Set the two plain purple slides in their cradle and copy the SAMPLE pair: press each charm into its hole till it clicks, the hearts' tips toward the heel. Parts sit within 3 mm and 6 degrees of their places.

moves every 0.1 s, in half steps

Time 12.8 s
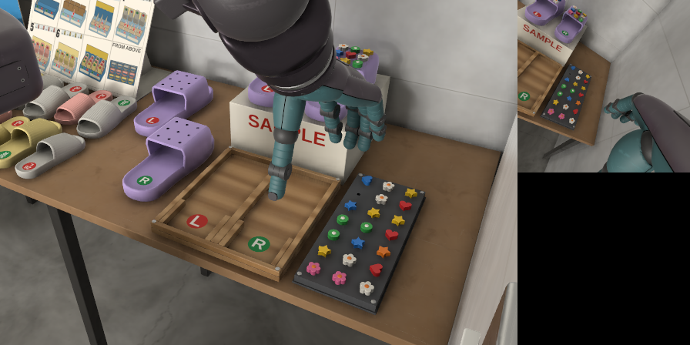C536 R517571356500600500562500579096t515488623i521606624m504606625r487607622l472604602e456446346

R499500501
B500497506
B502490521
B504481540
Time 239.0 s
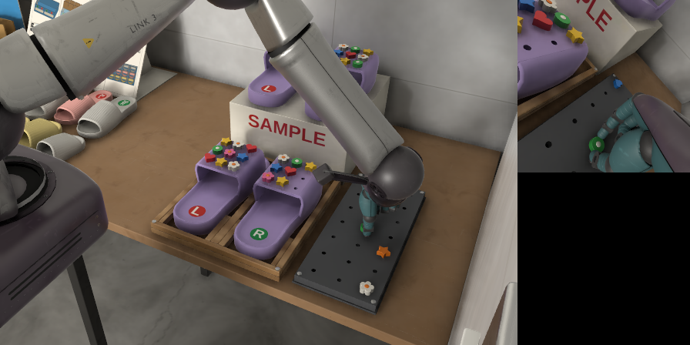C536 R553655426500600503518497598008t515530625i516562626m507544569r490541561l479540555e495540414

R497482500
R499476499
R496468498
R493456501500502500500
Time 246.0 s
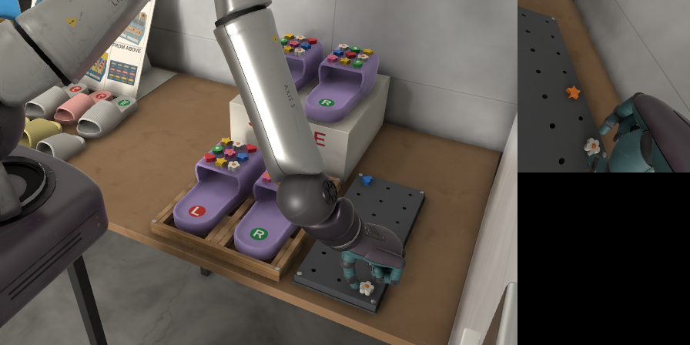C536 R547652390503600500597497524017t515525624i516569626m507544574r490540566l479539559e488528416

R497504500
R497508500
R499512501
R499514501e504518510
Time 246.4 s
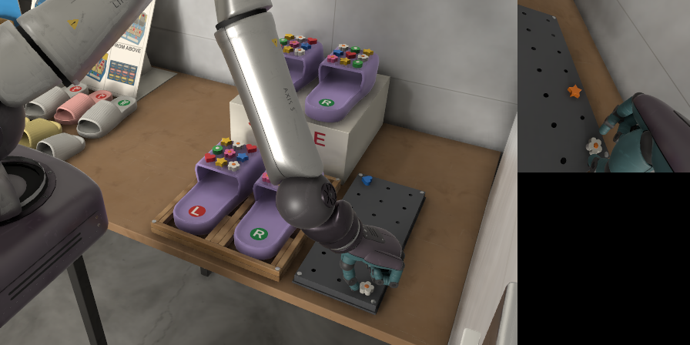C536 R547654390503600501597496524017t515525624i516569626m507544574r490540566l479539559e488529417

R497512500e502516511
R499510499
R499504499
hold
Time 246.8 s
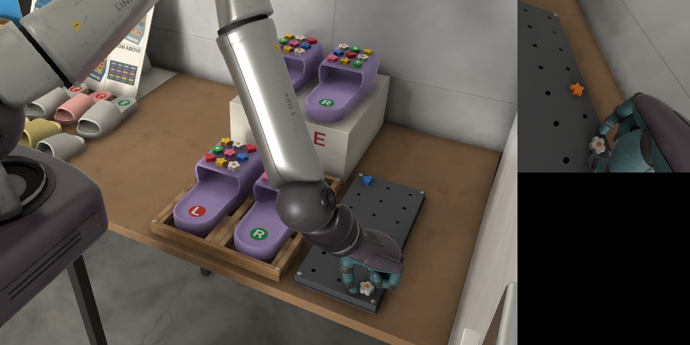C536 R547655390503600500597497524017t515525624i516569626m507544574r490540566l479539559e489532418

hold
Rt500504501i500494500
hold
Rt500504500i500494499
Rt500507500i500493500
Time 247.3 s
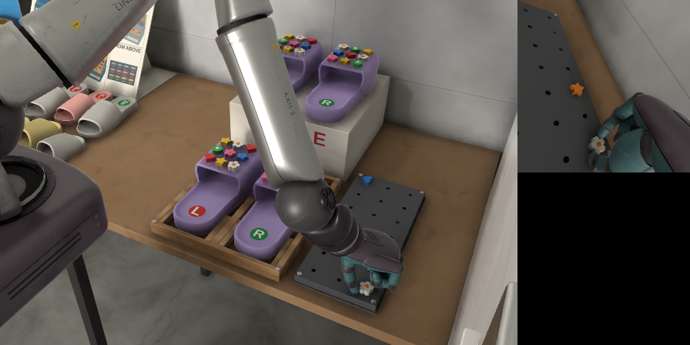C536 R547655390503600500597497524012t515527625i516564626m507544574r490540566l479539559e489532418

hold
Rt500502499i500499499
Rt500505498i500496498m500500498r500500499l500500499
Rm500500497r500500497l500500498
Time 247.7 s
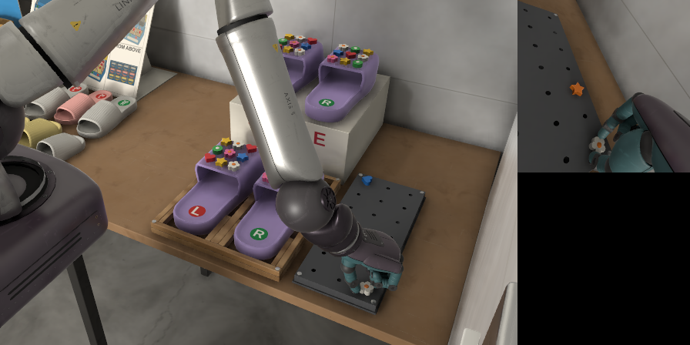C536 R547655390503600500597497524010t515528625i515562625m507544573r490540565l479539559e489532418

Rt501508499i501494499l500500497
Rm500500497r500500497
hold
Rm500500497r500501498l500501498
hold
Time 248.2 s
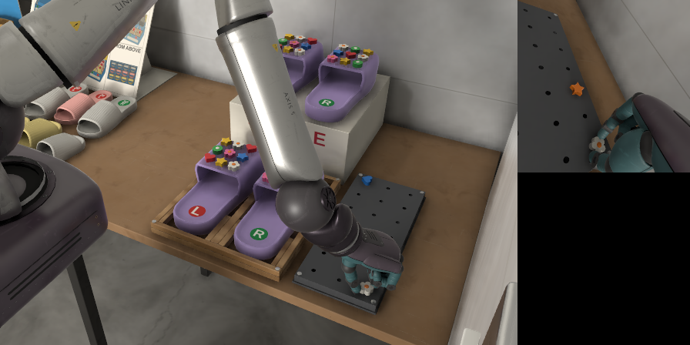C536 R547655390503600500597497524009t515529625i516562626m507544570r490540562l478539556e489532418

hold
R499494499
R499488499
R499480499
R499476499
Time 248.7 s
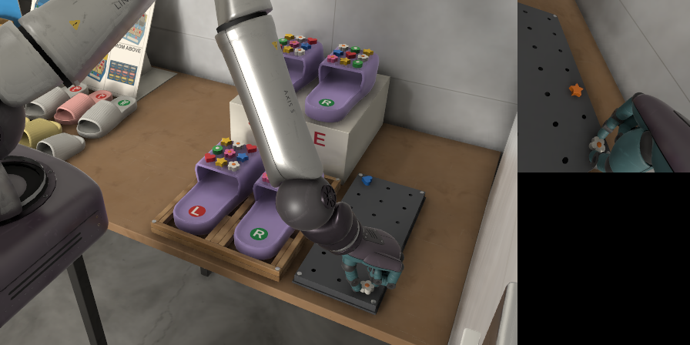C536 R547654390503600500597497524009t515529625i516562626m507544568r490541561l478540555e488530418

R499466501
R496456504
R489438521
R480424538
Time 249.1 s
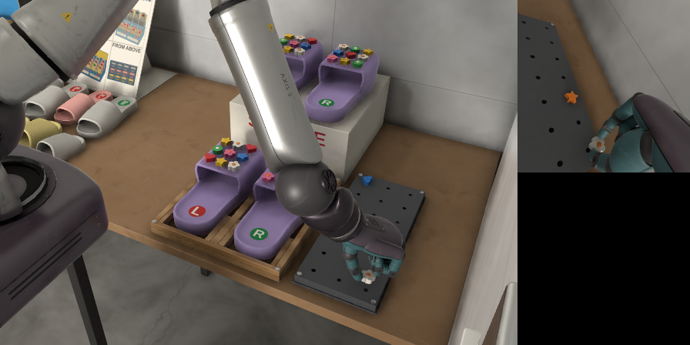C536 R546647391503600500597496524009t515529625i516562626m507544568r490541561l478540555e485524416

R472412561
R465410577
R459422593e405424512
R453442605e407444524
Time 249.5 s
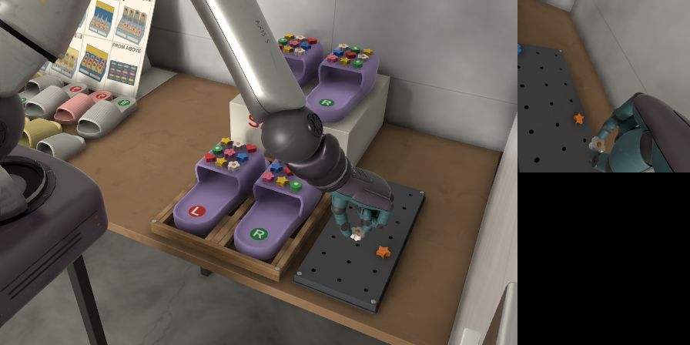C536 R542633403504600501597496524009t515529625i516562626m507544568r490541561l478540555e472510417

R448464614e412466538
R446480618e418482544
R446490621e422496551
R446496618e423504553
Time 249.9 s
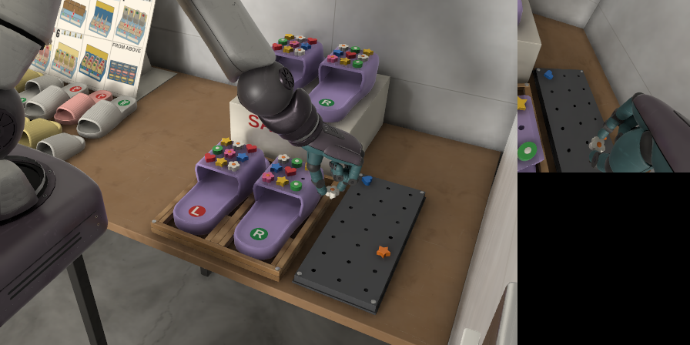C536 R533629422504600500597496524009t515529625i516562626m507544568r490541561l478540555e457505424

R449498613e428508548
R454502600e436512543
R468512574e456520538
R480522546e476526536
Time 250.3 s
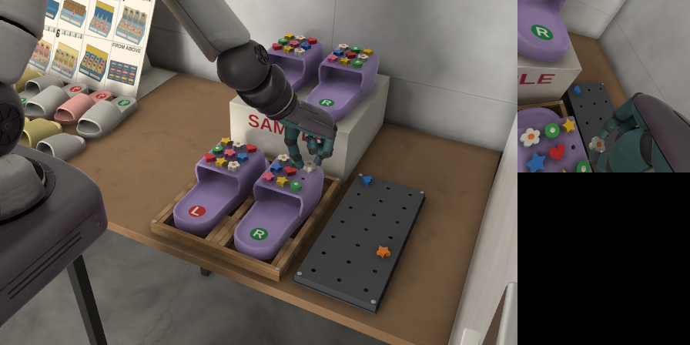C536 R526629440504600500597496524009t515529625i516562626m507544568r490541561l478540555e446507431

R491522519e492524527
Re498514515
hold
hold
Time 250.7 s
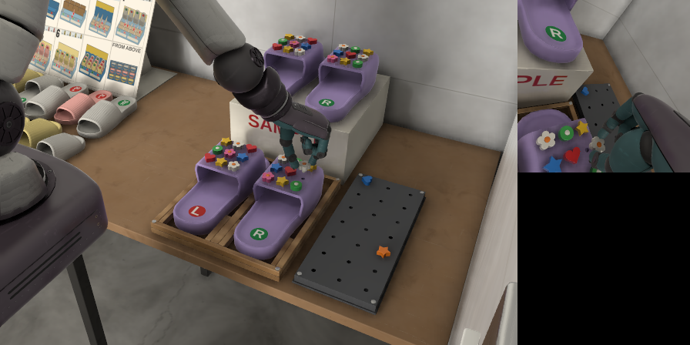C536 R524632442504600500597496524009t515529625i516562626m507544568r490541561l478540555e445510435

hold
R499504499500498500500
R499510499
R499516499
R500516500t500506498i501493498
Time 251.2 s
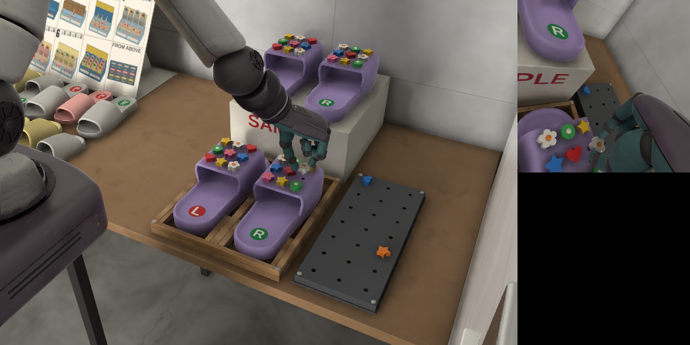C536 R524633443503600500597497525009t515529625i516562626m507544568r490541561l478540555e445511436

R500516497
R500514497
R500514497
R501512499
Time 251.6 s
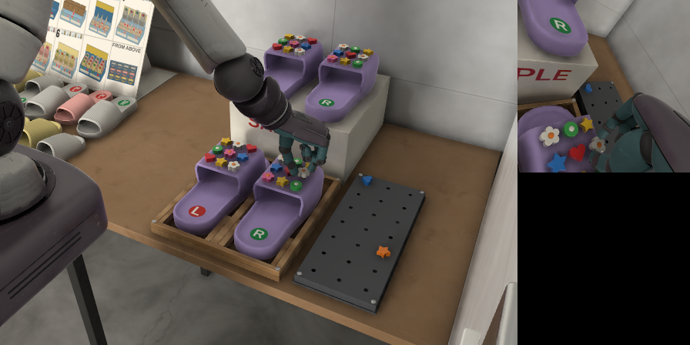C536 R524636442503600500597497525009t515529625i516562626m507544568r490541561l478540555e446514438

R501512499
R501508499
R500506497
hold
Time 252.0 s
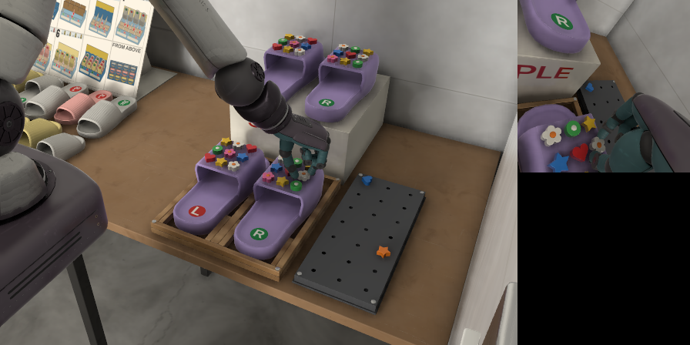C536 R525638443504600500597497525009t515529625i516562626m507544568r490541561l478540555e447515439

hold
hold
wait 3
R500500497
hold
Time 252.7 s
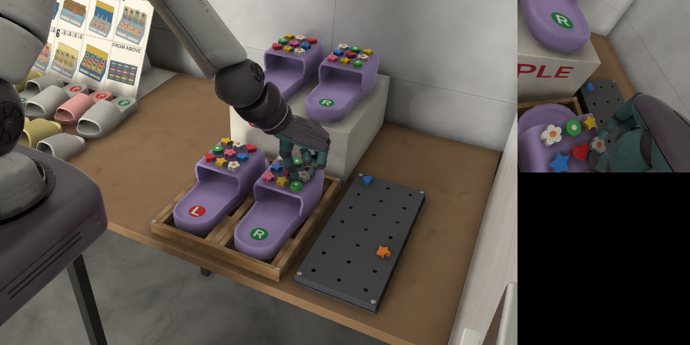C536 R525638442504600500597497525009t515529625i516562626m507544568r490541561l478540555e447515439

hold
Rt500503499i500497499
Rt500501500i500501500
Rt500498500i500502500
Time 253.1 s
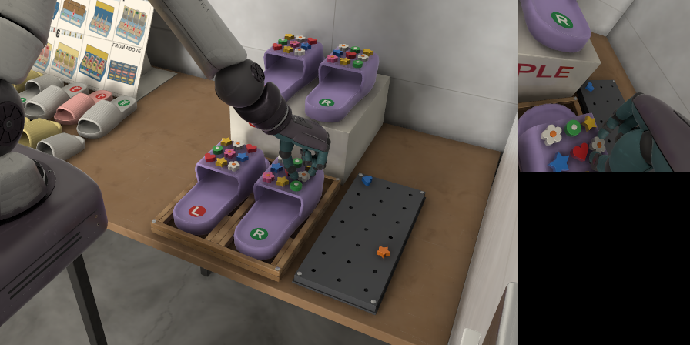C536 R525638442504600500597497525010t515528625i516563626m507544568r490541561l478540555e447515439

Rt500496500i500504500
hold
Rt500498500i500504500m500500501r500500501l500500501
Rt500501500m500500502r500500502l500500502
Ri499501500m500499504l501499503
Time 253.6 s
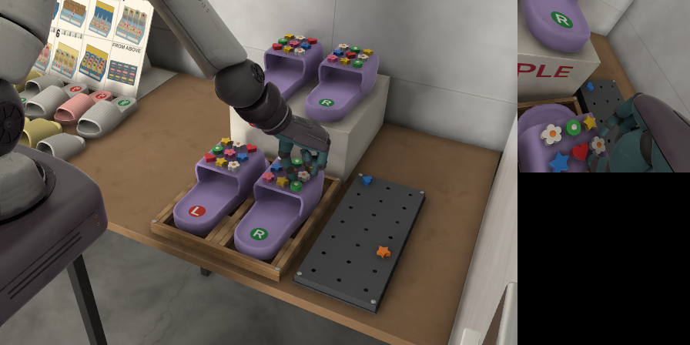C536 R525638442503600500597497525016t515525625i516567626m507544569r490541562l478540556e447516439

Rr500500502l501499503
Rt500501500m500500503r500500502
Rr500500502l500500502
Rm499501502r500500502
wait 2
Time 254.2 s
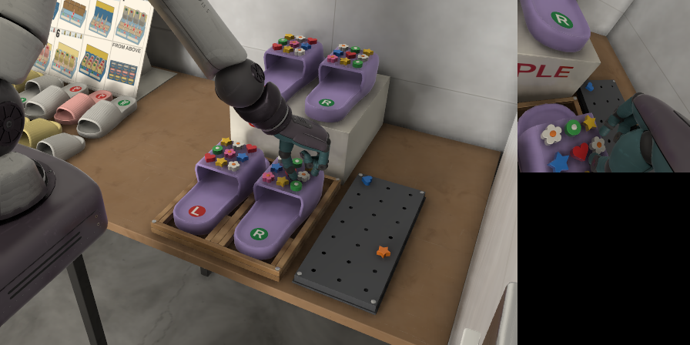C536 R525638442504600500597497525014t515526625i515567626m506544574r490541565l478539560e447516439

R500480497
R497460494500496500500
R488438487501488501500
R474426475501478501500
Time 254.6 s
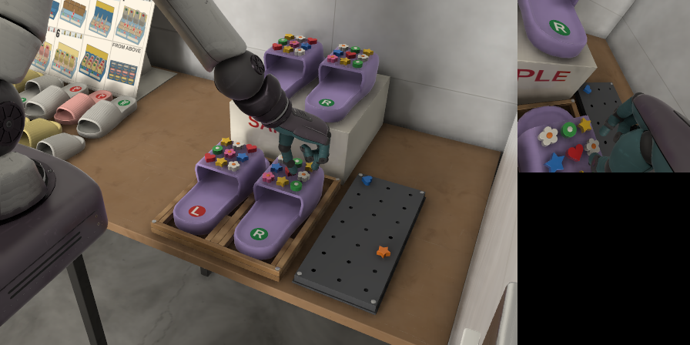C536 R524634442504600500596497526014t515526625i515567626m506544574r490541566l478539560e446510435

R462422462500466503500
R451420456500458503500e496408378
R447422449500454503500
R444424449500452503500
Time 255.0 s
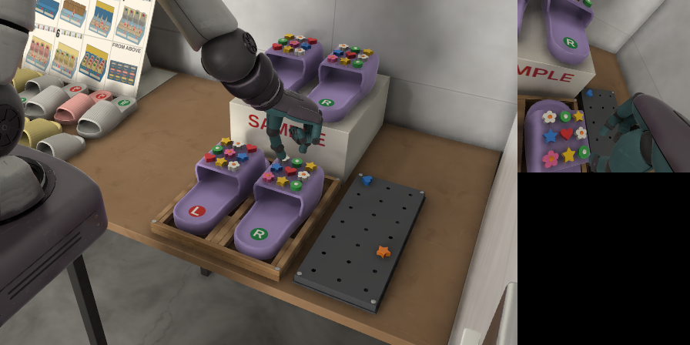C536 R517620435502600501588498547014t515526625i515567626m506544574r490541566l478539560e445495417

R445426450498452504500
R448430453497456503500
R456442459497464503500
R466458466499472501500
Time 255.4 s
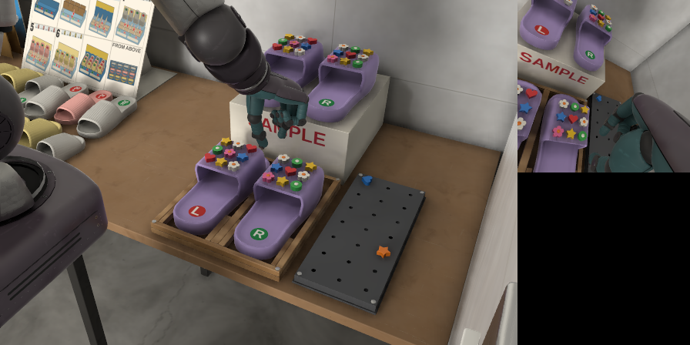C536 R509610429501600500575499566014t515526625i515567626m506544574r490541566l478539560e441485393

R479478481500482503500
R490490490
hold
hold
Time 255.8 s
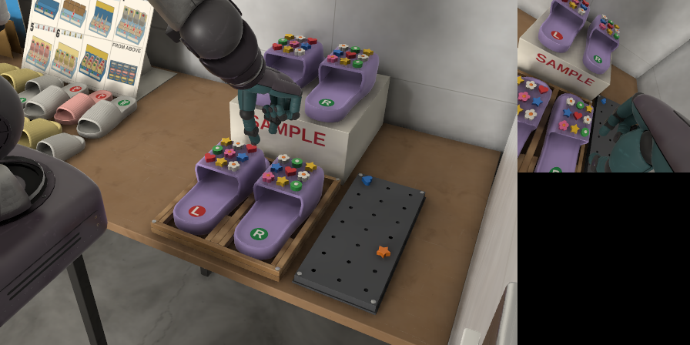C536 R506605425500600500568500573014t515526625i515567626m506544574r490541566l478539560e439483389

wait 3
R500500500
hold
hold
R500498500
hold
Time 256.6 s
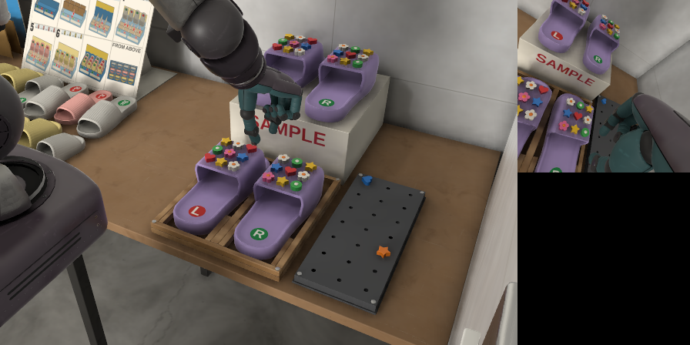C536 R506606426500600500568500573014t515526625i515567626m506544574r490541566l478539560e439483389

hold
hold
hold
Rt515506500i500511501m500499504r500500501
Rt539524492i500536497m499509530r500498515l501499506
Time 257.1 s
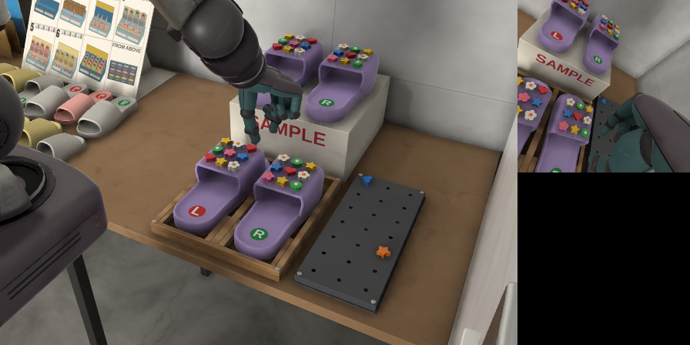C536 R506605426500600500568500573014t518527625i515569626m506544575r490541566l478539560e439483389

Rt550543477i504558485m497551551r497523547l497508530
Rt536556461i510560473m498596532r493574549l487542544
Rt504558455i507539476m500596500r493604514l479576523
Rt489539468i508516487l482570500
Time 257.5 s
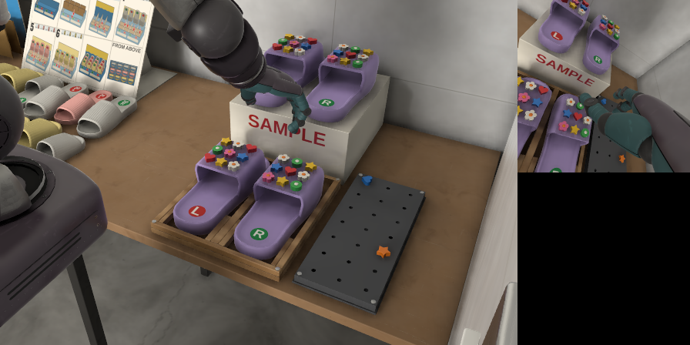C536 R506605426500600500568500573033t570585588i522636604m504630620r484606621l465577605e439483389

Rt490517486i504506495r500528486l492537489
Rt495502500i504499502m500499500r500502498l499510493
Rt497491511i502488511m500451520r501477514l501495503
Rt489485517i503482515m500403499r504426510l508458512
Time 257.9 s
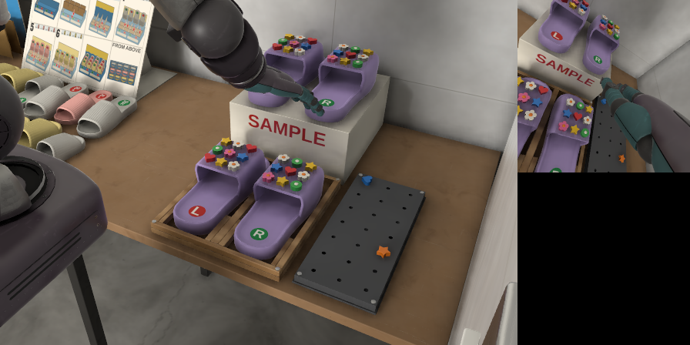C536 R506605426500600500568500573021t558601577i527637604m505636616r483633608l459614593e439483389

Rt480480517i502478515m501403459r507403472l517426490
Rt478484510m502441442r506427441l517432460
Rt486491503i500489505m501484460l515466452
Rt494496501i500492504l506496472
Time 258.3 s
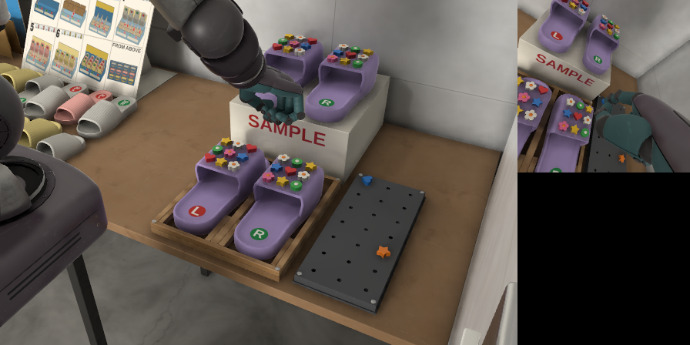C536 R506605426500600500568500573000t535581594i529615619m506539571r490537565l478536565e439483389

Rt498497501m500500493r500501493l501500493
R500504497m500501495l500501496
R507520493500494500500t499498500l500500498
R517542489499488501500l500500498
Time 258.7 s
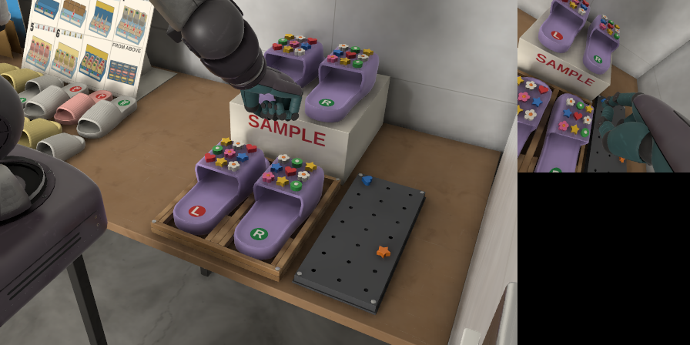C536 R506606425500600500568500573000t533578595i529610622m506540564r490538558l478538555e440484390

R532574481496478501500l500500499
R540598476494472503500
R545612472494468503500
R543610473496470504500
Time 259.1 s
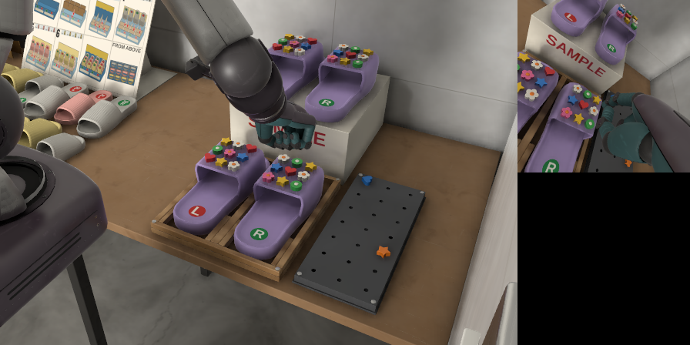C536 R512620422498600497557503582000t533578594i529610622m506540564r490538558l478538555e456492400

R532594478497476503500
R519572485
R507542493500492500500
hold
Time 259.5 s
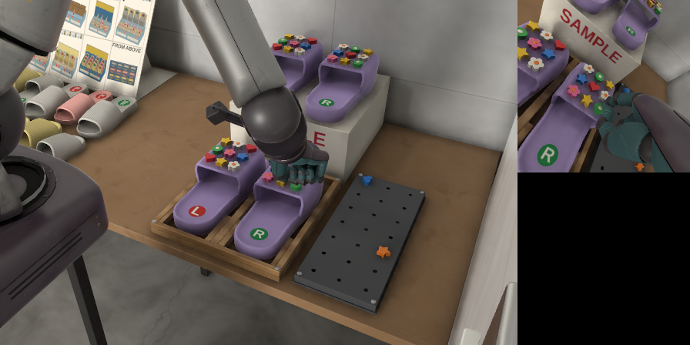C536 R516633419497600495548506588000t533578594i529610622m506540564r490538558l478538554e471502406

hold
hold
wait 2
R499504499
R497512497
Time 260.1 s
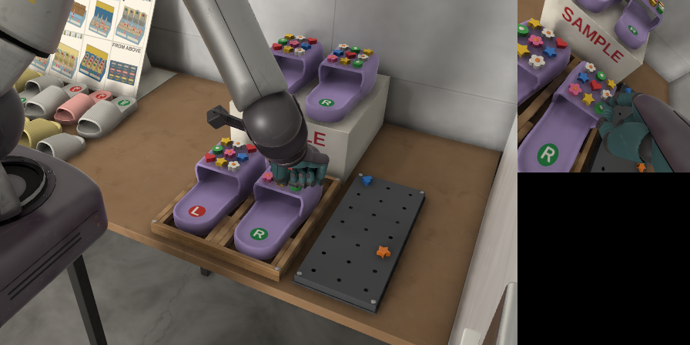C536 R516635420497600495547505588000t533578594i529610622m506540564r490538558l478538554e471503406

R496522493
R496528487
R493528484
R494526481
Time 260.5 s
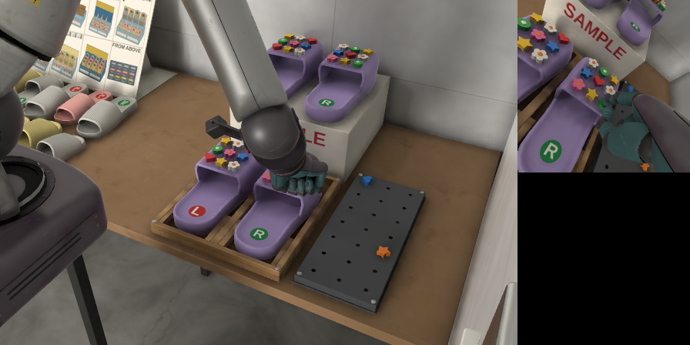C536 R516638418498600497547503588000t533578594i530614620m506540564r490538558l478538554e474505406

R493524487i498497501
R496518493i498494502
R500508503
R503496509i497489505
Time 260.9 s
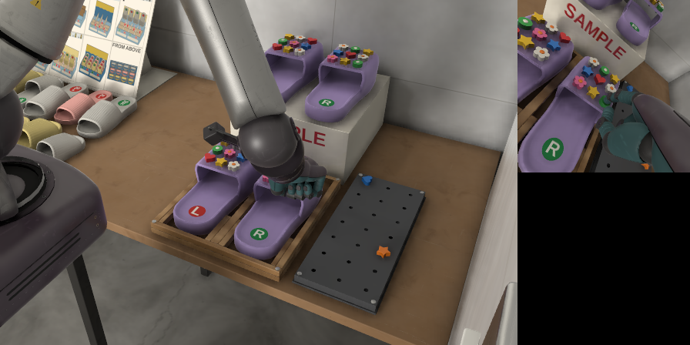C536 R516639418499600499547502588000t533578594i530617618m506540564r490538558l478538554e476506406

R502482511i497488505
R505474517i497489505
R516476534i498492503
R528482553i499497501
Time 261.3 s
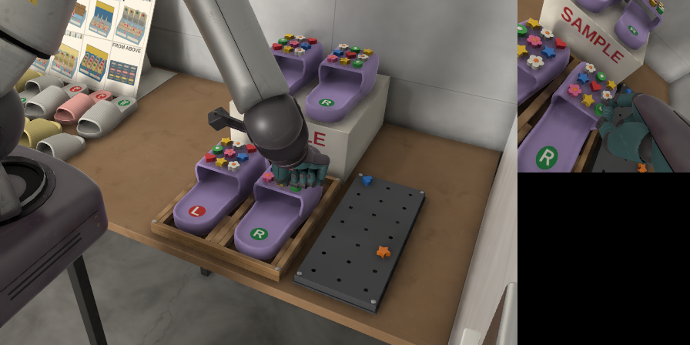C536 R518635422498600496547505588000t533578594i527605623m506540564r490538558l478538554e472504406

R525496548i501503499
R516508529i501505498
R503520503
R496526490
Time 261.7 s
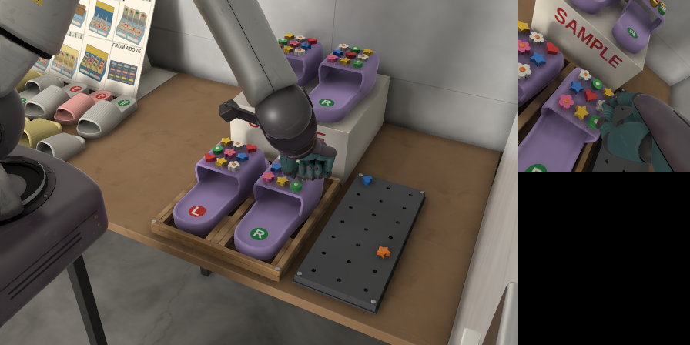C536 R520637426497600495547505588000t533578594i528610621m506540564r490538558l478538554e472505409

R493528484
R493528484
R493526487i500498501
R496520493i499494503
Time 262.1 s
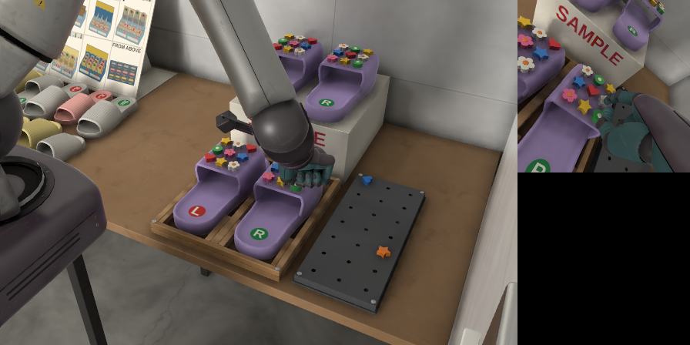C536 R520639425499600499547502588000t533578594i530617618m506540564r490538558l478538554e475507408

R499508501i499492504
R500496508i498490504
R501484513i498490504
R504476516i498491503
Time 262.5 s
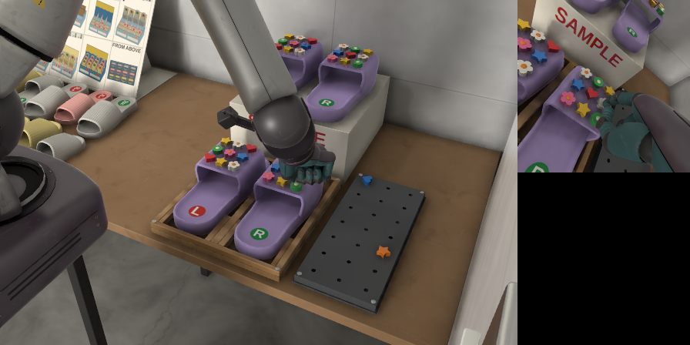C536 R520637426498600497547503588000t533578594i529610621m506540564r490538558l478538554e474506408

R514476536i499493503
R526482555i500498501
R525496550i501503499
R515510527i501504498
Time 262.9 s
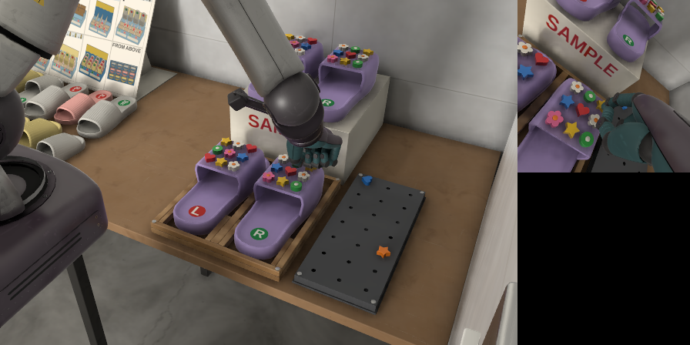C536 R524635434497600495547505588000t533578594i529607622m506540564r490538558l478538554e472505411

R503520503
R498526489
R493528484i500501500
R492528483i499499501
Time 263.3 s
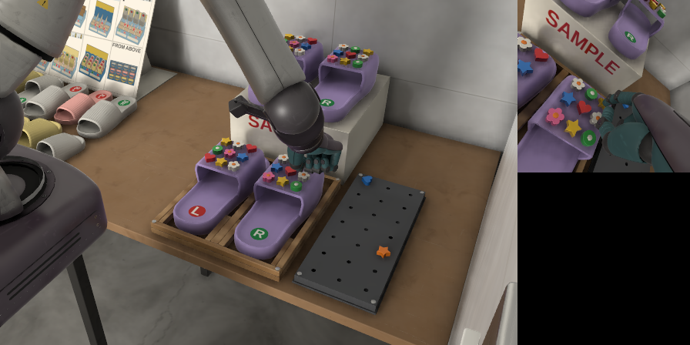C536 R524638433498600497547504588000t533578594i530614619m506540564r490538558l478538554e474508411

R493526487i499498501
R496520493
R499508501
R501496510i497494503
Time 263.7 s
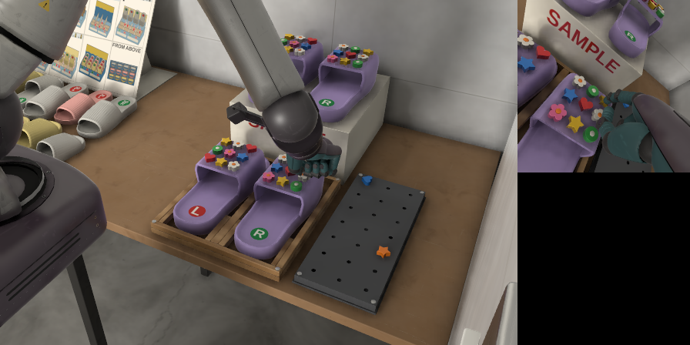C536 R524639432499600499547502588000t533578594i531617618m506540564r490538558l478538554e475509411

R501484513i497493504
R498474515i497493503
R478476520i498492503
R457482527i499496501
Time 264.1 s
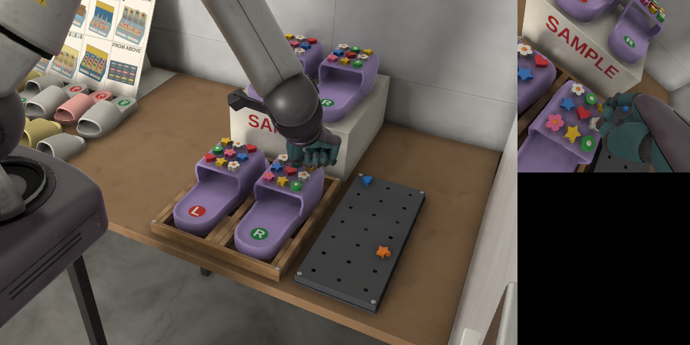C536 R522635435498600496547505588000t533578594i527607622m506540564r490538558l478538554e472506411

R457496521i501501500
R471508510i501504499
R489520497i501503499
R493528487
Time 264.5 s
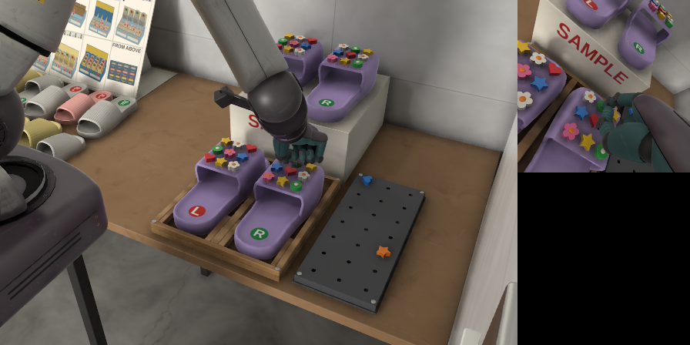C536 R518637437498600495547505588000t533578594i528610622m506540564r490538558l478538554e469505412

R493530484
R494528481
hold
Ri500495502
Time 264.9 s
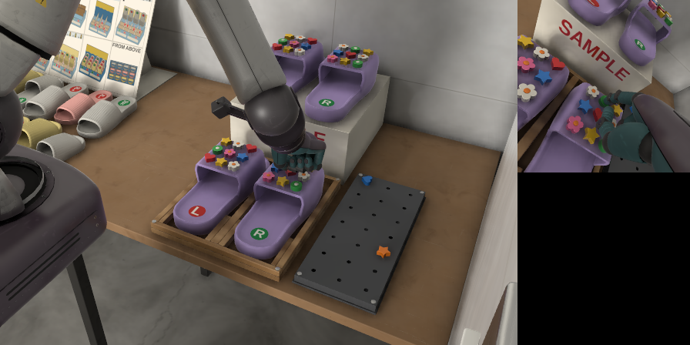C536 R517638435499600498547502588000t533578594i530617618m506540564r490538558l478538554e472507413

R499508501
R501496507i499493503
R502484511i498492503
R502474511i498492503
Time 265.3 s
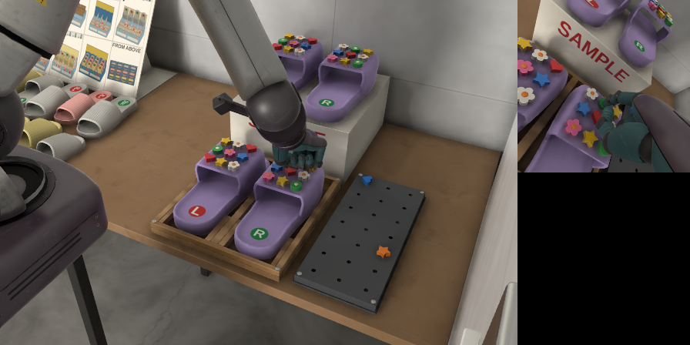C536 R518638436498600498547503588000t533578594i529613620m506540564r490538558l478538554e471506412

R501476507i499492503
Ri500496502
Ri500501500
Ri500504499
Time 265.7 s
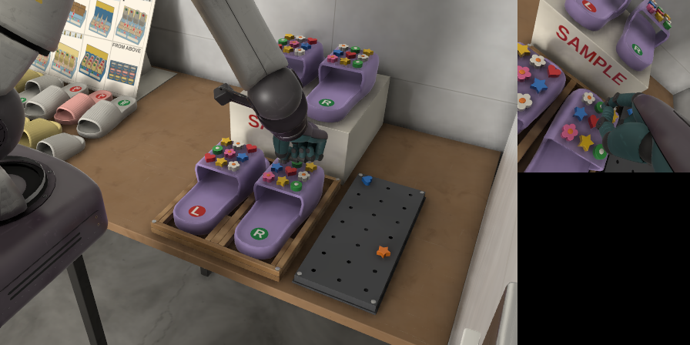C536 R518635437498600495547505588000t533578594i528607622m506540564r490538558l478538554e469504412

hold
hold
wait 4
R484498471
R471498448
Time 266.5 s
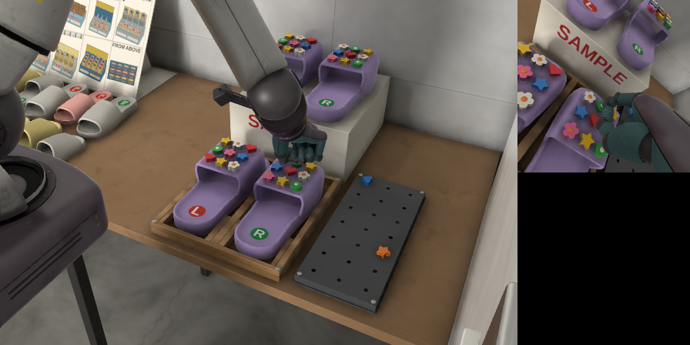C536 R517635436497600495547505588000t533578594i528610622m506540564r490538558l478538554e469504411

R472502447
R483510467
R492522483
R495530486
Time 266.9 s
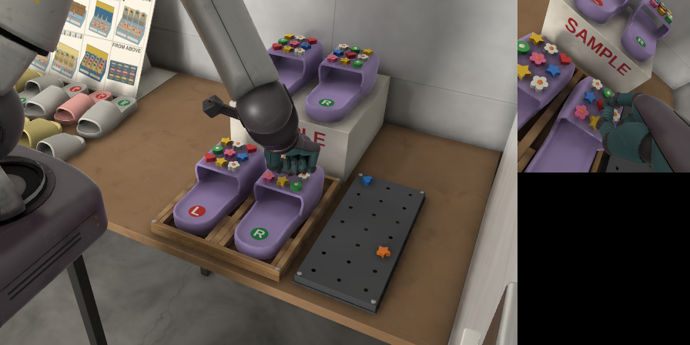C536 R514637430498600495547505588000t533578594i528610621m506540564r490538558l478538554e469503410

R493530484
R492528483
Ri500496501
R496518493
